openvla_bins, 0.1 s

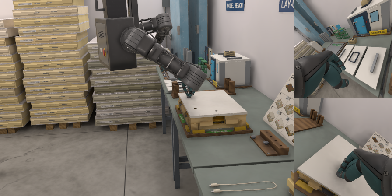R 257 -22 1793, 5 95 30, 100 -7 3, 0, tips 15 41 123, 23 51 125, 6 52 124, -10 42 59. L 133 -227 2330, 6 95 30, -51 29 -81, 30, tips 15 -24 124, 21 -69 125, 4 -69 125, -13 -69 122. Base. Camera 657, -6 -95 -30

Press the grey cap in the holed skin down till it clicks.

128 128 128 128 128 128 1 128 128 128 128 128 128 128 128 128 128 128 128 128 128 128 128 128 128 81 128 128 128 128 128 128 128 128 128 128 128 128 128 128 128
